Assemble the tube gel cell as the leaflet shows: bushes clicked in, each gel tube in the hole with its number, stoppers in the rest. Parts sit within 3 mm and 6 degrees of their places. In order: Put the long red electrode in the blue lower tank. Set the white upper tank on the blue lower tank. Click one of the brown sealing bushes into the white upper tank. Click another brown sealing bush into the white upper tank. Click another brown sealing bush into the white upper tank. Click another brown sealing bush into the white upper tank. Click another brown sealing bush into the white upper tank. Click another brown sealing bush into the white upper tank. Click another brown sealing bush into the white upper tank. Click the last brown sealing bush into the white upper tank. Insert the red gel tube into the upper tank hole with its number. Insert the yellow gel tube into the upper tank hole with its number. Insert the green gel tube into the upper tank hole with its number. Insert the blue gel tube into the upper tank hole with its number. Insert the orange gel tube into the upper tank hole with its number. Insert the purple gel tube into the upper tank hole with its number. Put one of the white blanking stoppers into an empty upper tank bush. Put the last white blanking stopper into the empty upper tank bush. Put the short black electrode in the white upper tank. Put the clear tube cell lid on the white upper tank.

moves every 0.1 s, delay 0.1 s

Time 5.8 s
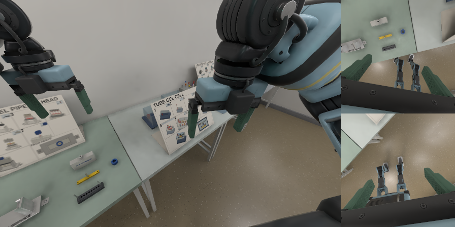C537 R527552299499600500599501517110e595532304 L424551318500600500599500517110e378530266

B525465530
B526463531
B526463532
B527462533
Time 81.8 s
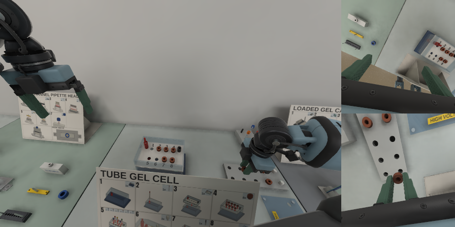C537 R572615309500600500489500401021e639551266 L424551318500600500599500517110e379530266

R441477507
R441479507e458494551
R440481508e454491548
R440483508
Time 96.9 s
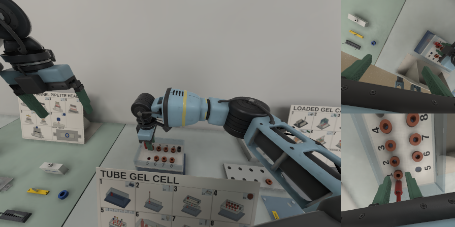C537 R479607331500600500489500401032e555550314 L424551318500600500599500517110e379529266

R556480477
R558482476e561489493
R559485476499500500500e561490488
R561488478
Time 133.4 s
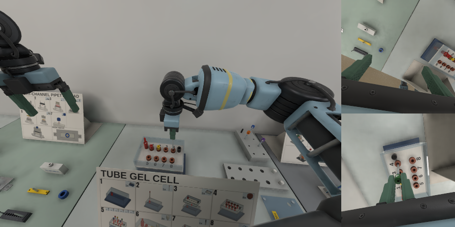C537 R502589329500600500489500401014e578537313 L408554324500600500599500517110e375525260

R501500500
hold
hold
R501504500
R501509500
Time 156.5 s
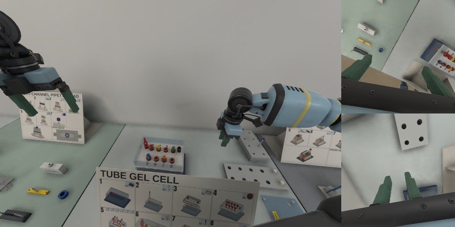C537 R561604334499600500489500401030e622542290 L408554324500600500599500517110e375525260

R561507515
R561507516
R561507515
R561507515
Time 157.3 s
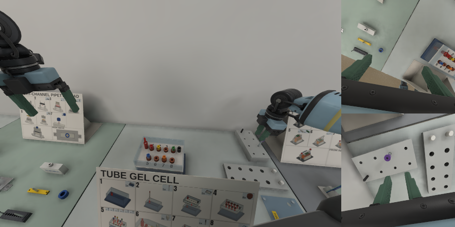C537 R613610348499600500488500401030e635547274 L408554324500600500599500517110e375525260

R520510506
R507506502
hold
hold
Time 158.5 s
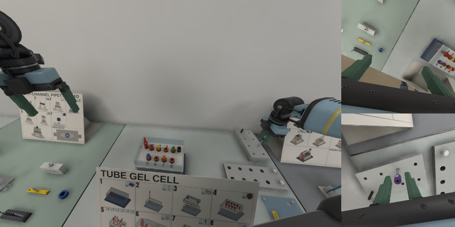C537 R621619349499600500489500401030e635549275 L408554324500600500599500517110e375525260

hold
R500500500500500500470
hold
hold
hold
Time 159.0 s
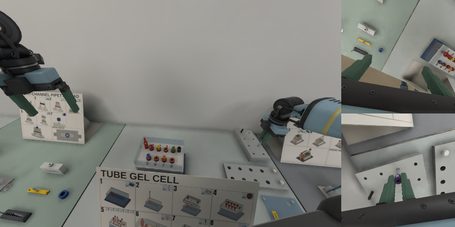C537 R621619349499600500489500401014e635549275 L408554324500600500599500517110e375525260

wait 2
R500492500
R500478500
R499464500
R498455499
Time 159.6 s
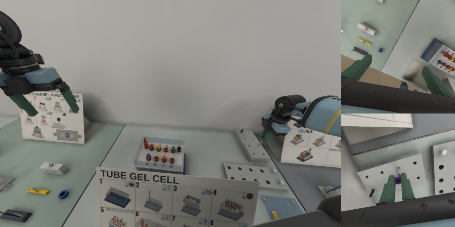C537 R621615349499600500489500401014e635548274 L408554324500600500599500517110e375525260

R485456496
R463468490
R446479486e498491503
R439485484
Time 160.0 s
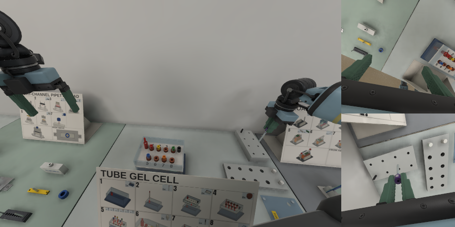C537 R613598348500600500489500401014e636544273 L408554324500600500599500517110e375525260

R437488483
R437489483
R436489483
R436489483e482487522
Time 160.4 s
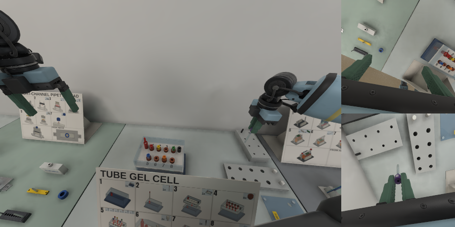C537 R587592340500600500489500401014e633541277 L408553324500600500599500517110e375525260

R437488483
R437488483
R437490482
R437488483e465485529
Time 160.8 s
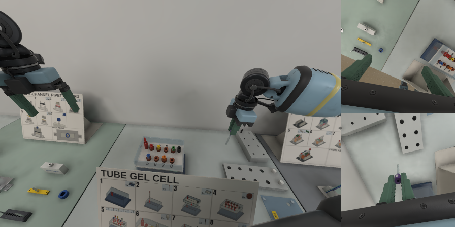C537 R560587333500600500489500401014e624536288 L408554324500600500599500517110e375525260

R437488483e460482528
R437488483501500500500
R437487483
R437489483
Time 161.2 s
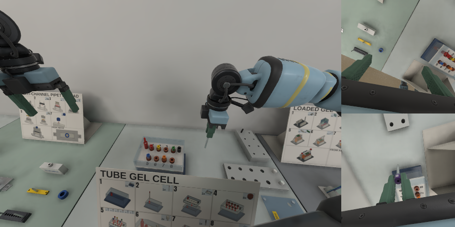C537 R533582325500600500489500401014e607529300 L408553324500600500599500517110e375525260

R439494484e448487518
R443504485
R457516489
R477527494
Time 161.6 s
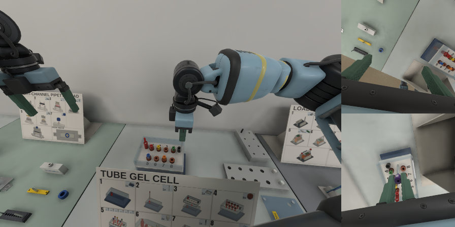C537 R507580318500600500489500401014e584524309 L408554324500600500599500517110e375525260

R494525499
R500513500
R501503500
hold
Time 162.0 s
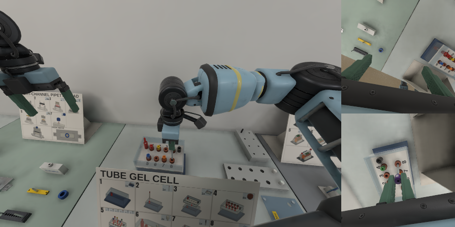C537 R501589316499600500489500401014e578528311 L408554324500600500599500517110e375525260

hold
R500505501
R501510501
R501515500
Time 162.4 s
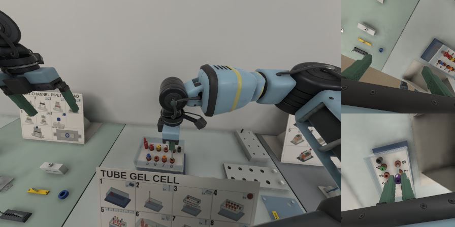C537 R501589316499600500489500401014e579529311 L408554324500600500599500517110e375525260

R500517500
R500524500
R500531500
R501535500e497515503
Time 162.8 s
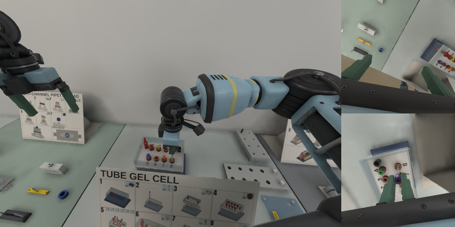C537 R501597316499600500489500401014e578533312 L408554324500600500599500517110e375525260

R500533500
R500524500
R500515500
R500506500
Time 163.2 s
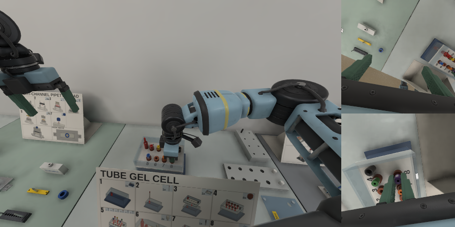C537 R501610316499600500489500401014e577539313 L408554324500600500599500517110e375525260

hold
hold
hold
R501503500500500500516
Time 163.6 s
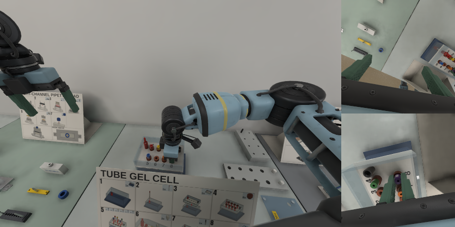C537 R501611316499600500489500401014e577540314 L408554324500600500599500517110e375525260

hold
hold
hold
R500497500
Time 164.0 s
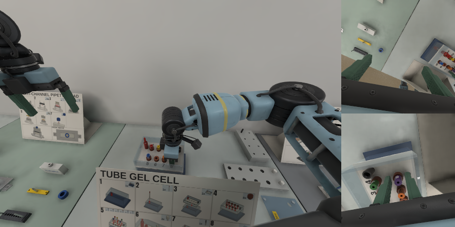C537 R501612316499600500489500401030e577540313 L408554324500600500599500517110e375525260

R499486500
R501474500
R512468500
R526472499
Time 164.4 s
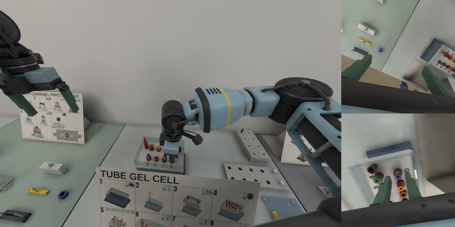C537 R502605316499600500489500401030e578537313 L408554324500600500599500517110e375525260

R543489499
R557507499e553503482
R563516500e557509477
R563515500e555510472
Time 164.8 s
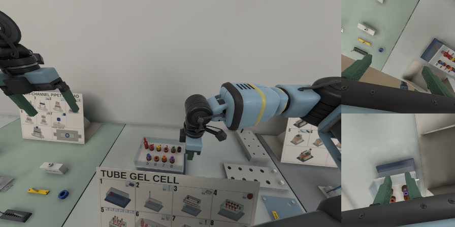C537 R522602316499600501489500401030e595535308 L408554324500600500599500517110e375525260

R563517499e555512467
R562515499499500500500e552512462
R563516499e548513458
R564516499
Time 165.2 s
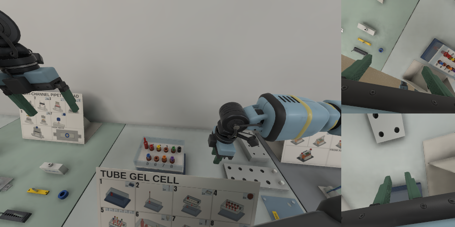C537 R549609316499600500489500401030e619540293 L408554324500600500599500517110e375525260

R562516499
R562516499
R563516500
R562516499
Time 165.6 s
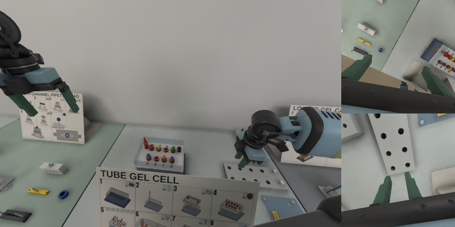C537 R576616316499600500489500401030e636546273 L408554324500600500599500517110e375525260

R562516499
R562516499
R563516500
R561516500
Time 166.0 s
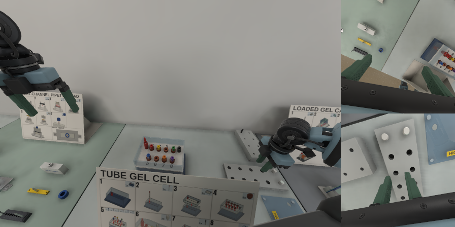C537 R603622316499600500488500401030e644550254 L408554324500600500599500517110e375525260

R546516500
R530516500
R514510500
hold
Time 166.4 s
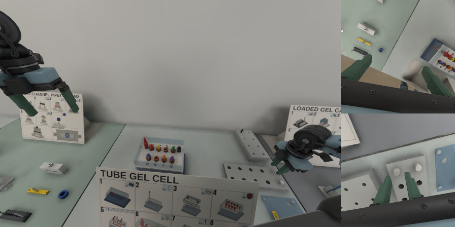C537 R620629316499600500489500401030e646551246 L408554324500600500599500517110e375525260

R500500500500500500500
hold
R500502501
R500511501
R501519501
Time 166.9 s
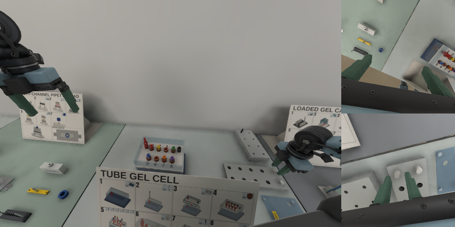C537 R621630316499600500489500401030e646551246 L408554324500600500599500517110e375525260

R501515500
hold
R500500500
hold
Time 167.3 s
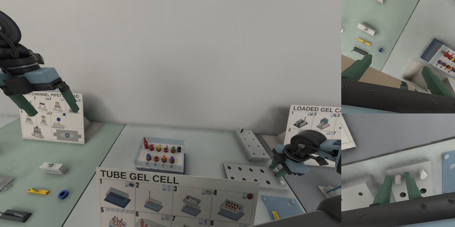C537 R621635316499600500489500401030e645551248 L408554324500600500599500517110e375525260

R500500500500500500470
hold
hold
hold
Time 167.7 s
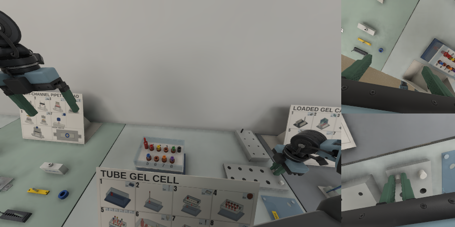C537 R621635316499600500489500401014e645551248 L408554324500600500599500517110e375525260

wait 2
R500498500
R500486500
R498473501
R489463501
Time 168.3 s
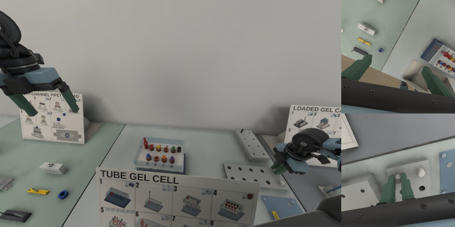C537 R621631316499600500489500401013e645551247 L408554324500600500599500517110e375525260

R476461503
R459470505
R444481507
R437486507
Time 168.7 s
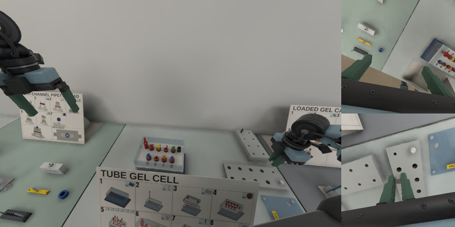C537 R608617318499600500489500401013e645550249 L408554324500600500599500517110e375525260

R436486507
R437486507e482494545
R437487507e477490548
R437487508
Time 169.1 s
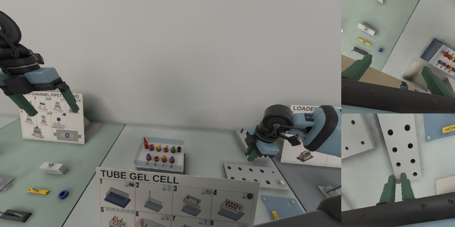C537 R581611320499600500489500401013e639548266 L408554324500600500599500517110e375525260

R437487507500500500500
R437486507
R436486507
R436486508e453489542
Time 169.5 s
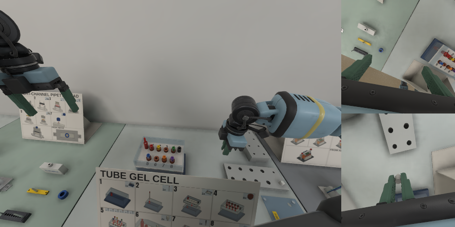C537 R553605323500600500489500401013e626544287 L408553324500600500599500517110e375525260

R437487507e450488537
R437486507501500500500e447489533
R437487507e444491529
R437487507e443492524
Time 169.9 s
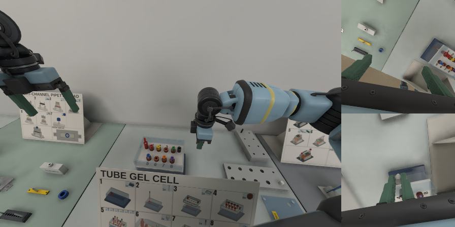C537 R526600326500600500489500401013e604540304 L408554324500600500599500517110e375525260

R437487507e443492518
R440497507
R447508506
R467522504
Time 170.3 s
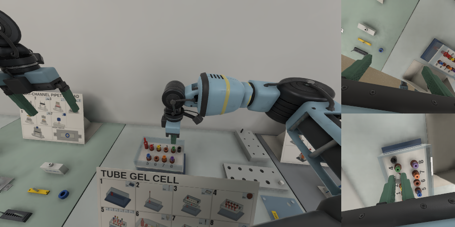C537 R500597329500600499489499401013e579537313 L408554324500600500599500517110e375525260

R487528502
R499521501
hold
hold
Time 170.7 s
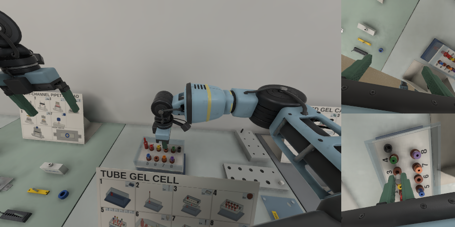C537 R493605329499600499489499401013e569542315 L408554324500600500599500517110e375525260

hold
R501505500
R501509500
R501511500
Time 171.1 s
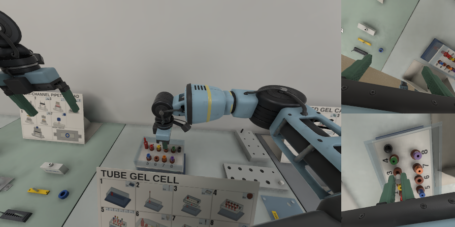C537 R494607329499600500489499401013e570543315 L408554324500600500599500517110e375525260

R500510500
R500509500
R499508500
R499505500
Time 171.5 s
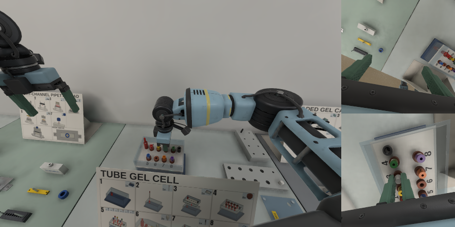C537 R494611330499600500489500401013e570545315 L408554324500600500599500517110e375525260

hold
hold
R500502499500500500517
hold
hold
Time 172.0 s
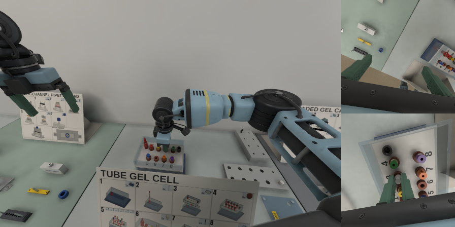C537 R494611330499600500489500401016e570546315 L408554324500600500599500517110e375525260

hold
R500497501
R500487501
R502476500
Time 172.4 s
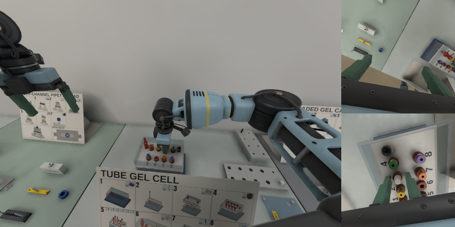C537 R494611329499600500489500401030e570546315 L408554324500600500599500517110e375525260

R517475496
R534482492
R549490490e549490490
R556496488
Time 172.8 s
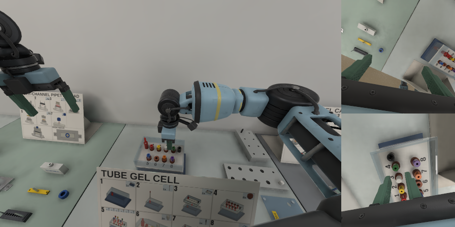C537 R501602328499600500489500401030e578541314 L408554324500600500599500517110e375525260

R560500487
R560502487
R560503487
R560505487499500500500
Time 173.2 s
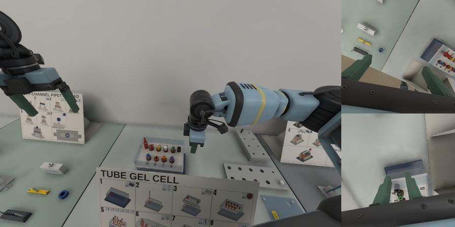C537 R526602323499600501489501401030e602540305 L408554324500600500599500517110e375525260

R560507487
R559509488e547506458
R559511488e544506454
R559512487
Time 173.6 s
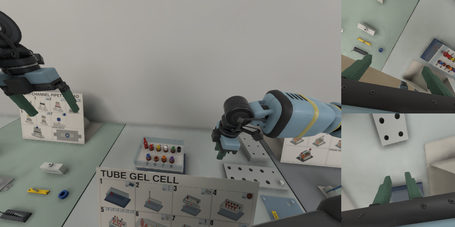C537 R551604318499600500489500401030e624543289 L408554324500600500599500517110e375525260

R558514487
R558515488
R558519488499500500500
R557520488
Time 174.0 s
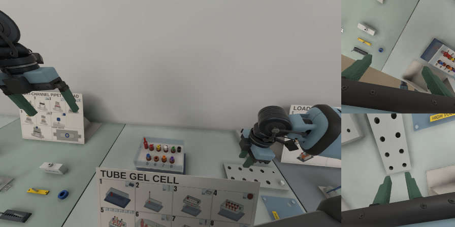C537 R577610312499600500489500401030e639547266 L408553324500600500599500517110e375525260

R556521488
R556522488
R555524488
R553524489e505503467
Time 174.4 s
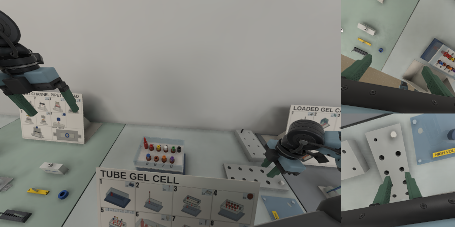C537 R601619307499600500489500401030e646550245 L408554324500600500599500517110e375525260

R540522492e502504478
R526519495
R512512497
hold
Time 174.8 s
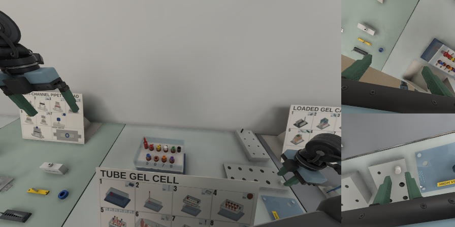C537 R619628304499600500489500401030e647551235 L408554324500600500599500517110e375525260

hold
hold
R499511501
R499520500
R500516500
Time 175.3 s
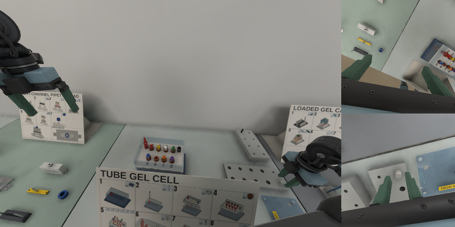C537 R620631304499600500489500401030e647551236 L408554324500600500599500517110e375525260

hold
hold
hold
R500500500500500500470
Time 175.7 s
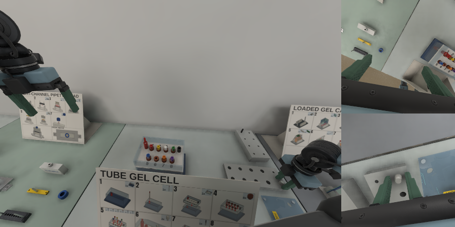C537 R619635304499600500489500401030e647551237 L408554324500600500599500517110e375525260

hold
hold
hold
hold
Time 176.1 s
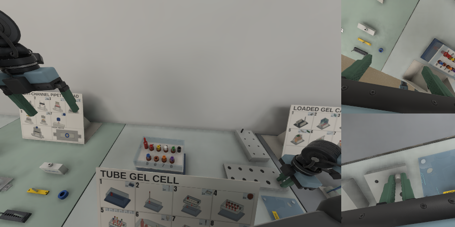C537 R619635304499600500489500401013e647551237 L408554324500600500599500517110e375525260

hold
R500493500
R500480500
R490472501
R474471503
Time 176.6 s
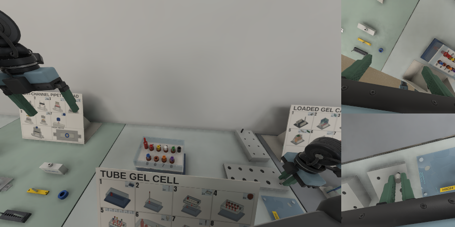C537 R619629304500600500489500401013e647551235 L408554324500600500599500517110e375525260

R458475505
R446480506
R440483507
R439483507
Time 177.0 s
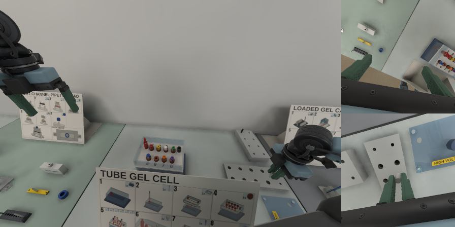C537 R600619306500600500489500401013e646550242 L408554324500600500599500517110e375525260

R439483507500500500500
R439483507e480492555
R439484507e474488557
R439483507
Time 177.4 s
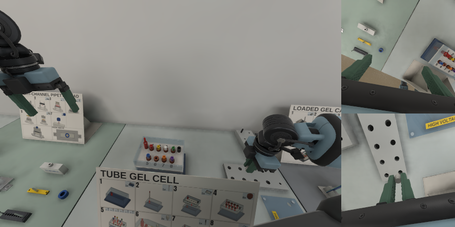C537 R574612309500600500489500401013e640549264 L408554324500600500599500517110e375525260

R439484506500500500500
R440483507
R440484507e453487547
R439483507e449485543
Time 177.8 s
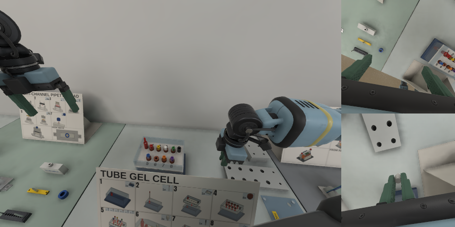C537 R548605311500600500489500401013e625544288 L408554324500600500599500517110e375525260

R439483507e445487538
R438484507e444489533
R439483507501500501500e444488526
R439484506
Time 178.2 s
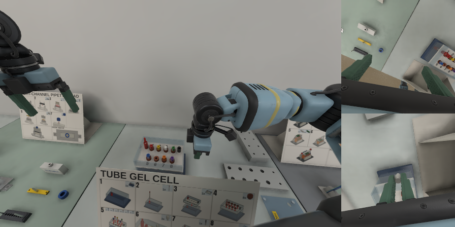C537 R521598314500600499489499401013e601538305 L408554324500600500599500517110e375525260

R439484507
R439486507
R445497506501500500500
R454516505
